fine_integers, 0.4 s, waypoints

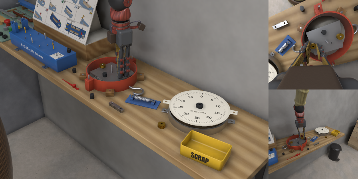R 670 -143 60, -1 0 -100, 46 89 0, 23. Camera -236 -845 723, 68 48 -55, 58 -82 0
66956,-14315,6040,-7353,-30459,-18,2253

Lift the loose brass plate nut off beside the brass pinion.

65605,-16392,9974,-8430,-30209,-11,1760
